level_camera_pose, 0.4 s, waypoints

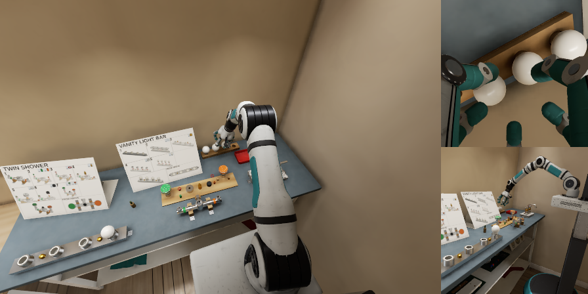R 11 779 792, -26 94 22, -47 -32 82, 63, tips 0 -39 147, 38 -12 146, 23 32 147, -24 32 146, -37 -12 146. Base. Camera 910, 0 72 69, 100 0 0
R503695448474594522453468582063t500500500i500500500m500500500r500500500l500500500 B500500500

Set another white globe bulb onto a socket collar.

R509699458472593525441463572063r499500500l501501500
